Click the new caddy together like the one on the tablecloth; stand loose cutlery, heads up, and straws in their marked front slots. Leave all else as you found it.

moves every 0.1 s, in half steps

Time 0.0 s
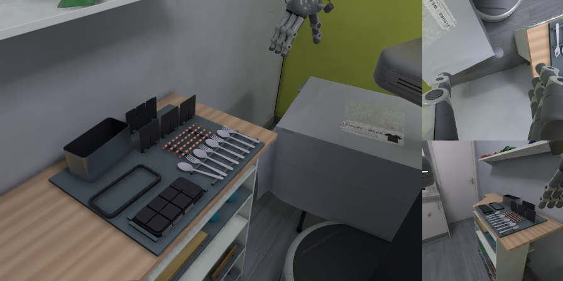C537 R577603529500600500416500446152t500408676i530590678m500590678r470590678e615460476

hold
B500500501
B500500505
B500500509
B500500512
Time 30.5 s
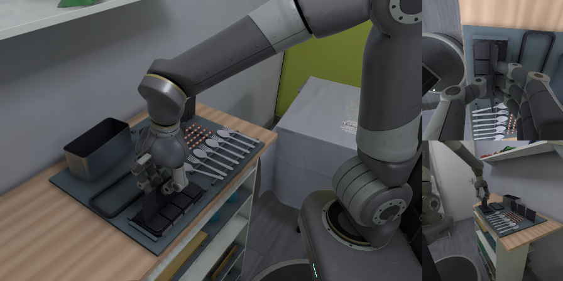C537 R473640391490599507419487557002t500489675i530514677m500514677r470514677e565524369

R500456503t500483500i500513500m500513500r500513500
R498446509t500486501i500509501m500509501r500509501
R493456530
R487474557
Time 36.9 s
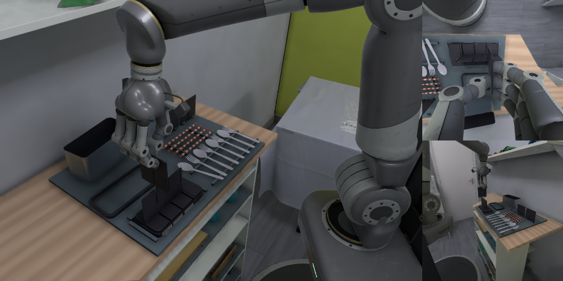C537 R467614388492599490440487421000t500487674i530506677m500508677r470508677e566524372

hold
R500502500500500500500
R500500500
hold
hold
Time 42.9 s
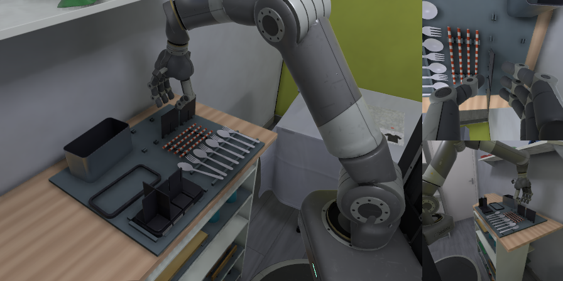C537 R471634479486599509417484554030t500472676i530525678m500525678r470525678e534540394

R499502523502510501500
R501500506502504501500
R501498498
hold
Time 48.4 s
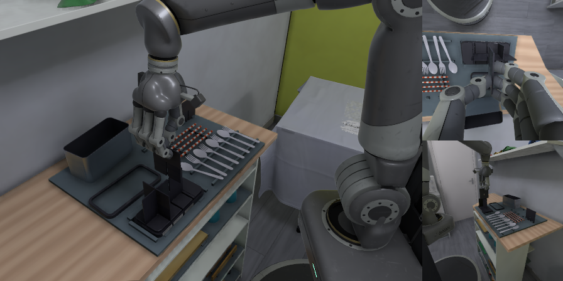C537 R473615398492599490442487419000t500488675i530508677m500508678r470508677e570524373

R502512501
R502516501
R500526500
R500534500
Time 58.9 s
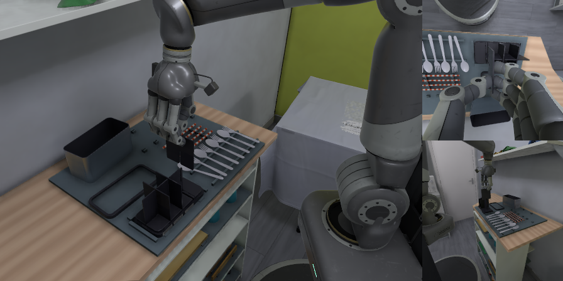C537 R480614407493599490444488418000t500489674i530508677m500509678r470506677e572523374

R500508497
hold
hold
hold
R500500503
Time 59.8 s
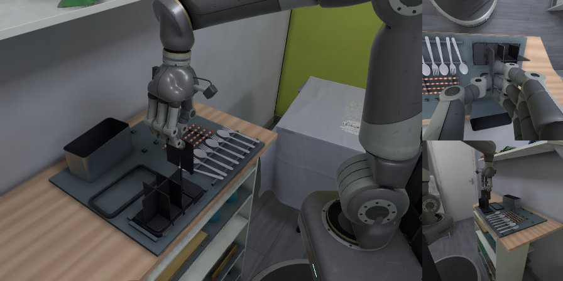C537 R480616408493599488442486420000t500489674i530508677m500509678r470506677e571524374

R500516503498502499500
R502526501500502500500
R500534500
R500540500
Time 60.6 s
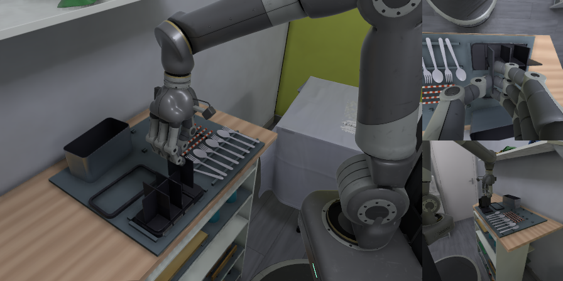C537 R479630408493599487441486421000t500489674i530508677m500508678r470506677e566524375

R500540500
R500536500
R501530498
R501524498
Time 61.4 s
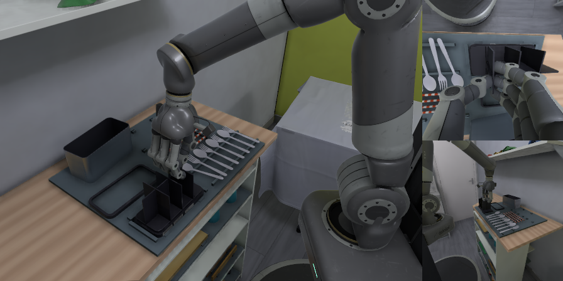C537 R479640408492599487440485421000t500489674i530508676m500509677r470506677e561525376

R500510500m500489495
R500506500
R500504500
hold
R500504500
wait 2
R500502500t500509496i500495498m500494498r500495498
R500500500t500501500i500499500m500499500r500499500
Rt500499500i500501500m500501500r500501500
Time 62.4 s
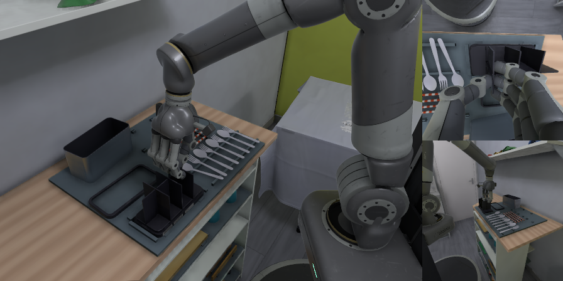C537 R479640408493599487441486421000t500488674i530509677m500510678r470507678e562525376

R500500500t500497500i500503500m500503500r500503500
R500490500t500496499i500504499m500504499r500504499
R500476500t500491500i500509500m500509499r500510499
R497460500500502500500t500482501i500517501m500517500r500518500
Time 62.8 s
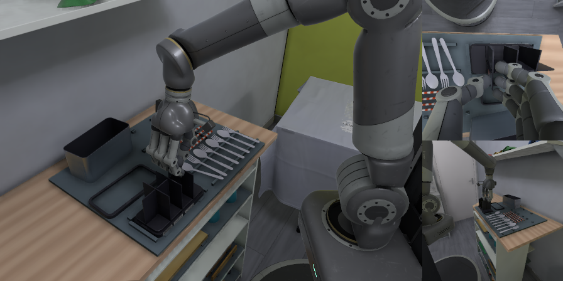C537 R479636408493599488440486421010t500483674i530515677m500516677r470514677e563525376

R492450504500504500500t500475502i500519502m500523501r500525501
R474460512500516497500t500471501i500528501m500525501r500528501
R457480524501530496500t500469501i500527501m500527501r500530501
R438500534501542496500t500469500i500531500m500527500r500530500
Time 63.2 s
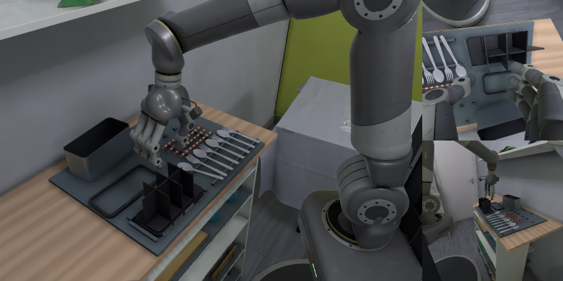C537 R472629412493599489428487432071t500451676i530545679m500546679r470546679e561526376

R428508539501548496500t500472500i500530500m500529500r500529500
R424512541501550496500t500480499
R424512541503552497500
R424512541504552495500i500504499e422536503
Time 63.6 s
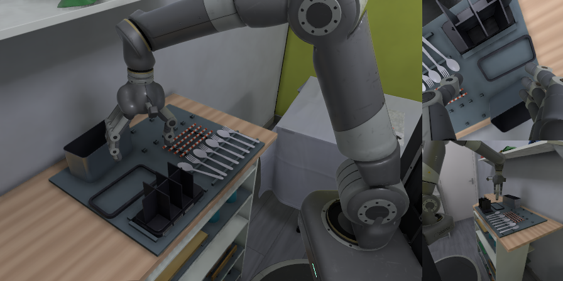C537 R455632421494600493407491465118t500429676i530570679m500569679r470570679e544532379

R424512541504550495500e419542503
R423514540503550497500t500499500e422546506
R423512542503550497500
R423512542503550497500
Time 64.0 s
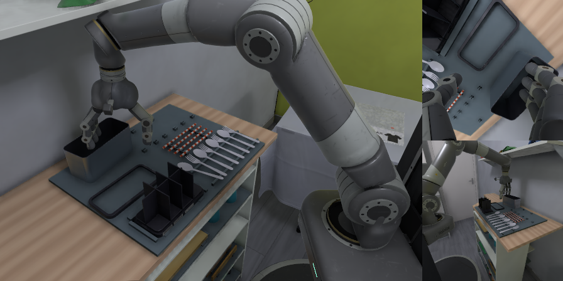C537 R438634430496600497400496504119t500428676i530571678m500570679r470570678e525543380

R426512542504550498500
R429506548504550498500
R435502550503548497500
R449502539501538498500
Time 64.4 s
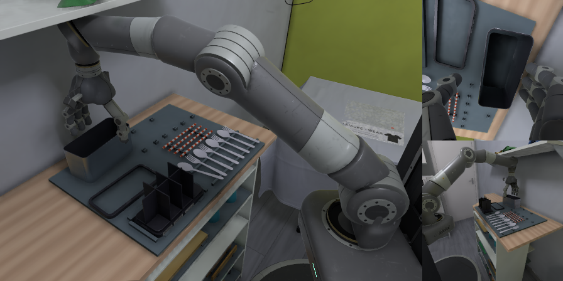C537 R423636440499600500408499540119t500427676i530571678m500570679r470570678e509560387

R467500527501524498500
R486496514502512501500
hold
hold
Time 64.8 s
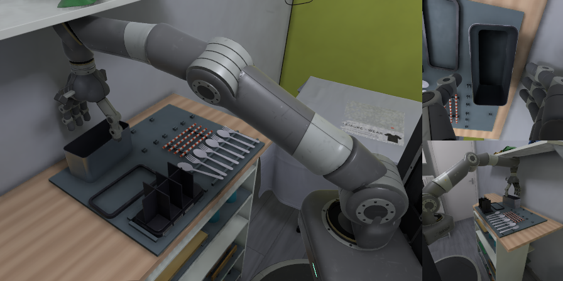C537 R420635443499600501412499548120t500427676i530571678m500570679r470570678e505567390

hold
R497512497t500505500i500495500m500497499r500497499
R497524495t500506500m500496499r500496499
R497538495i500495500m500496500r500496500
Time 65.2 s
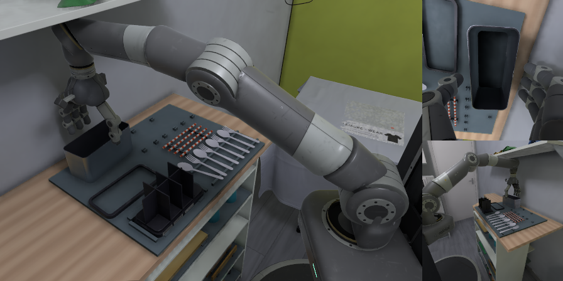C537 R420639442499600501412499547112t500431676i530567678m500567678r470567678e505567390

R497546497i500494500m500494500r500494500
R498540499i500494500m500494500r500494500
R501526498t500502500i500494500
R501512498t500503500i500494500m500495500r500494500
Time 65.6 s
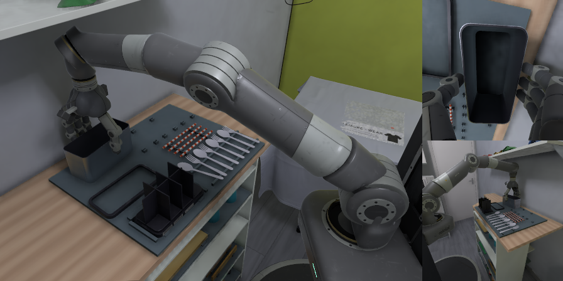C537 R420647442499600501412499547105t500433676i530560678m500561678r470561678e504568389

R500502500500500500500t500504500i500494500m500494500r500494500
Rt500504500i500494500m500494500r500494500
Rt500505500i500494500m500494500r500494500
Rt500505500i500495500m500495500r500494500
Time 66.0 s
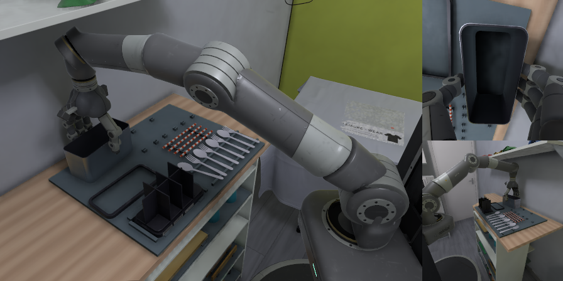C537 R420647442499600501412499547094t500437676i530554678m500554678r470554678e504568389

Rt500505500i500495500m500495500r500494500
R500500500t500505500i500495500m500495500r500495500
Rt500505500i500495500m500495500r500495500
Rt500500501i500500501m500495500r500500501
Rt500506500i500498500m500498500r500498500
Rt500516500i500493500m500494500r500493500
Rt500525498i500488499m500490499r500488499
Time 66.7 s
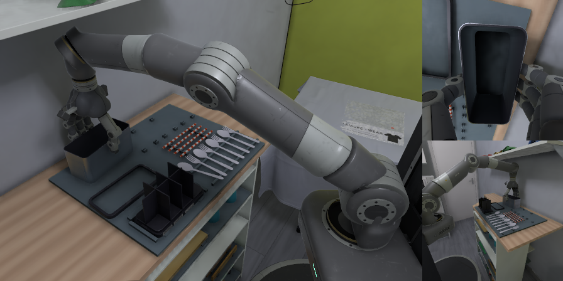C537 R420647442499600501412499547085t500442676i530550678m500550678r470550678e504568389

R500496500t500526498i500487499m500487499r500487499
R500492500t500526497i500486498m500486498r500486498
R500480500i500485498
R500470500
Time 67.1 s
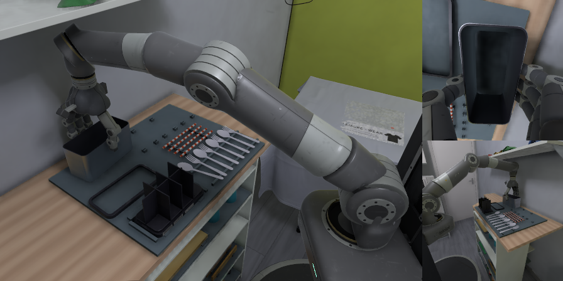C537 R420644442499600501412499547084t500443676i530550678m500549678r470549678e504568389

R500470500m500486499
R500476500
R500486500
R502494501
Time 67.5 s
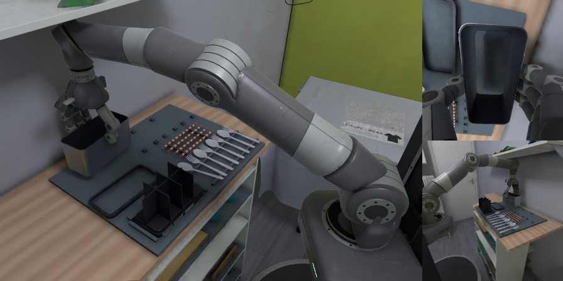C537 R420640442499600501412499547084t500443676i530550678m500549678r470549678e504567389

hold
hold
R516494487502500501500
R533490476503502505500
R551484464505502509500
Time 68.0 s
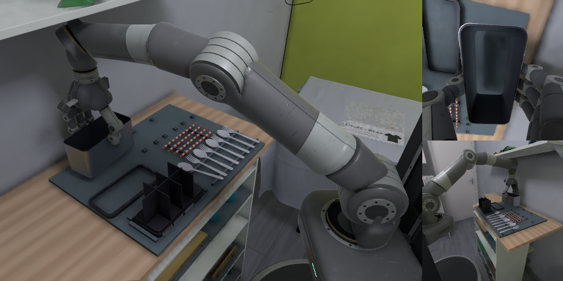C537 R423639439497600502412497548084t500443676i530550678m500549678r470549678e508560385

R560482459507502511500
R565478453508504509500
R570468447508504509500e585424438
R570456444506504508500
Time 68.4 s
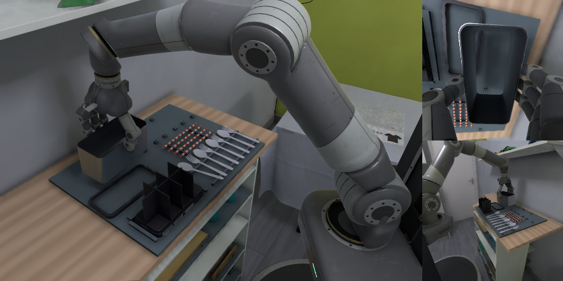C537 R437635429488599508414486549084t500443676i530549678m500549678r470549678e526542372

R562440445
R552428450500502497500
R548424449498504496500
R551430446498504496500
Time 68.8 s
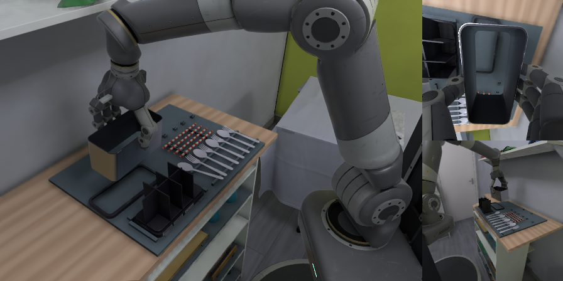C537 R450620417486599509416484551084t500443676i530549678m500549678r470549678e545531367

R558448447495504493500
R566470446493504489500
R576492444493506486500
R576506444492506485500
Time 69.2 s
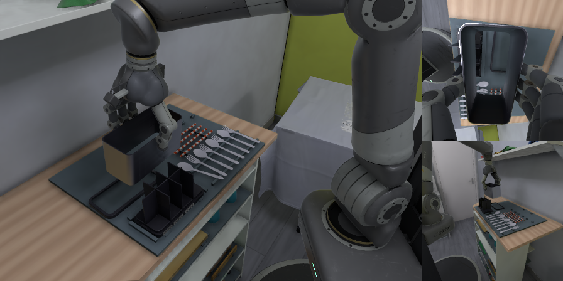C537 R464613405492600506417490555084t500443676i530549678m500549678r470549678e561525368

R565516453490504487500
R548520467493502489500
R527518481
R511512491
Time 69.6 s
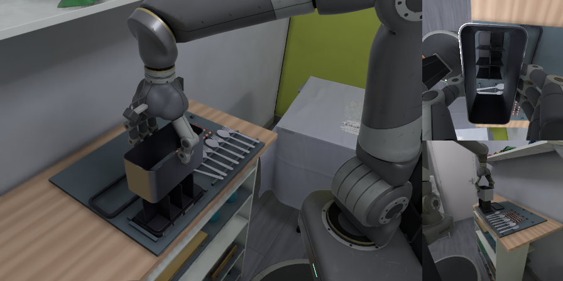C537 R476617397498600502417498556084t500443676i530549678m500549678r470549678e569524370

hold
R500500500498502499500
R500498500
hold
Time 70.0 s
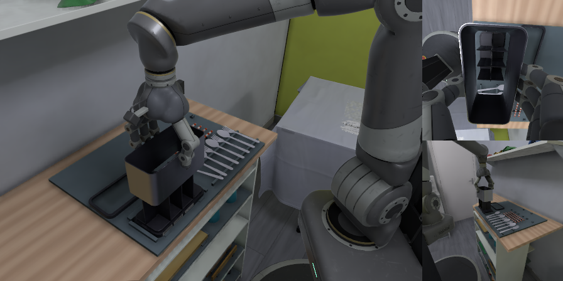C537 R476618396499600501418499557084t500443676i530550678m500549678r470549678e568524369

hold
R500502500
R500506500
R498508499
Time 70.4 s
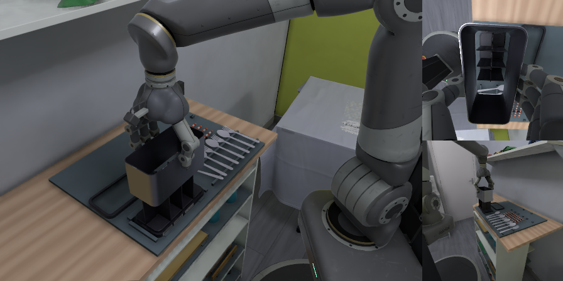C537 R476619396499600501418499557084t500443676i530550678m500549678r470549678e568524369

R498512499
R500518500
R502526501
R500538500
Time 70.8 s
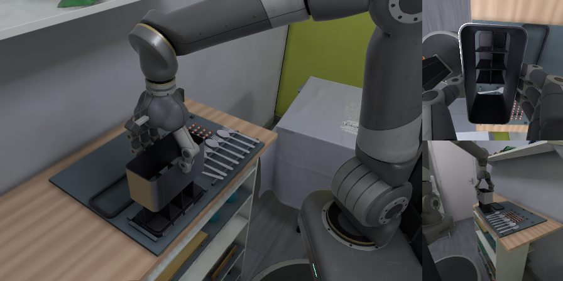C537 R476624396499600501418499557084t500443676i530550678m500549678r470549678e566524369

R500546500
R500548500
R502546501
R500544500
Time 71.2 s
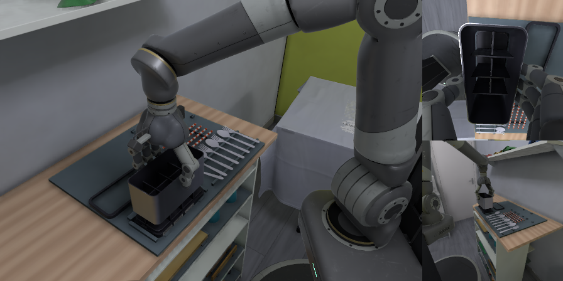C537 R476636396499600501418499557084t500443676i530550678m500549678r470549678e562525367

R500538500
R500530500
R501522498
R503522500
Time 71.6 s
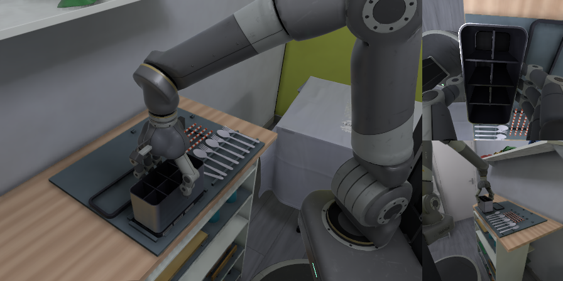C537 R476642396499600501418499557084t500443676i530550678m500549678r470549678e558526366

R500520500
R500518500
R500520500
R500514500
R501510498
